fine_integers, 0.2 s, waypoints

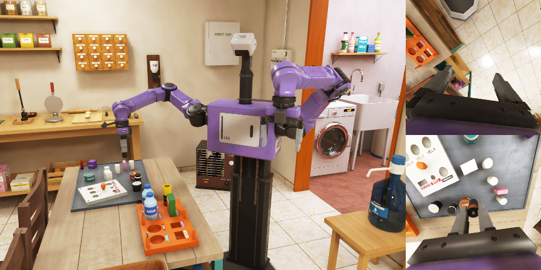R 267 -578 1009, 0 0 -100, -68 -73 0, 24. L 519 274 1231, 0 0 -100, 0 100 0, 94. Base. Camera 1445 456 1534, -86 -42 -29, -44 90 0
26703,-57841,100851,29200,-11527,-18,2443,51924,27361,123088,-5,-31406,-23,9400,0,0,0

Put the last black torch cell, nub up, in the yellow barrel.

30735,-52514,101319,29247,-11536,-2,1876,51951,27368,123092,-7,-31403,-14,9400,16,0,-2
